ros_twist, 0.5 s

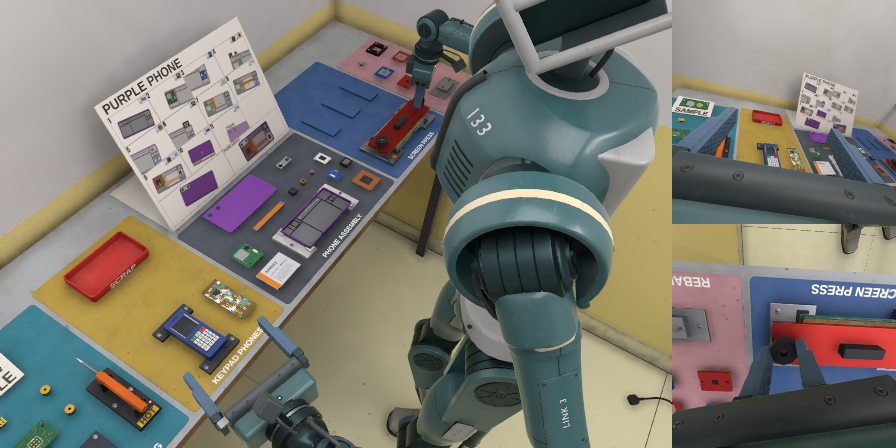R 205 -619 56, 0 1 -100, 8 100 1, 29. L 380 309 268, 80 -59 -7, -58 -80 12, 110. Base. Camera 197 677 993, 10 -65 -75, -97 -22 6

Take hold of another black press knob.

right_twist: {linear: {x: 0.001, y: 0.000, z: 0.000}, angular: {x: 0.01, y: 0.01, z: -2.24}}
right_gripper: {position: 0.020}
left_twist: {linear: {x: 0.000, y: 0.000, z: 0.000}, angular: {x: 0.00, y: 0.00, z: 0.00}}
left_gripper: {position: 0.110}
cmd_vel: {linear: {x: 0.000, y: 0.000}, angular: {z: 0.000}}
